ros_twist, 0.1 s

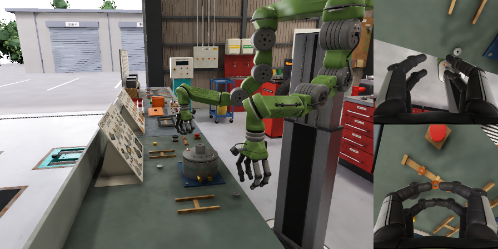R 418 -442 54, 0 -1 -100, -25 97 -1, 10, tips 18 -13 130, 18 13 130, -18 7 130, -18 -5 130. L 539 237 100, 0 0 -100, -8 -100 0, 37, tips 19 27 146, 18 -26 147, -18 -26 147, -18 27 146. Base. Camera 1107 794 519, -48 -83 -28, -87 50 -1

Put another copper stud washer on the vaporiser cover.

right_twist: {linear: {x: 0.054, y: 0.219, z: 0.057}, angular: {x: 0.00, y: -0.04, z: 0.50}}
right_gripper: {position: 0.000}
right_thumb: {thumb_x: 0.000, thumb_y: 0.000, thumb_z: 0.000}
right_index: {index_x: 0.000, index_y: 0.000, index_z: 0.000}
right_middle: {middle_x: 0.000, middle_y: 0.000, middle_z: 0.000}
right_ring: {ring_x: 0.000, ring_y: 0.000, ring_z: 0.000}
left_twist: {linear: {x: 0.000, y: 0.000, z: 0.000}, angular: {x: 0.00, y: 0.00, z: 0.00}}
left_gripper: {position: 0.038}
left_thumb: {thumb_x: 0.000, thumb_y: 0.000, thumb_z: 0.000}
left_index: {index_x: 0.000, index_y: 0.000, index_z: 0.000}
left_middle: {middle_x: 0.000, middle_y: 0.000, middle_z: 0.000}
left_ring: {ring_x: 0.000, ring_y: 0.000, ring_z: 0.000}
cmd_vel: {linear: {x: 0.000, y: 0.000}, angular: {z: 0.00}}
